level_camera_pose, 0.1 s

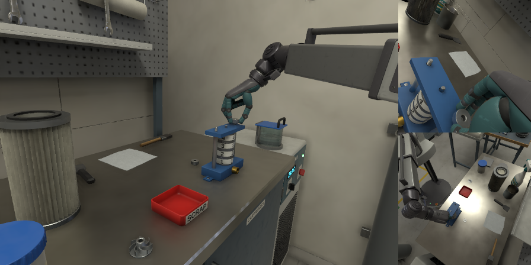R 127 154 748, 0 100 0, -99 0 12, 20, tips 16 31 122, 24 65 123, 6 66 123, -8 28 65, -17 31 57. Base. Camera 319, 1 26 96, 100 -4 0
R532539437500600500401500512020t500500500i500500500m500500500r500500500l500500500 B500500500

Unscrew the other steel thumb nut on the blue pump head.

R532538437499600499400499505020i500501500m500501500l501500501
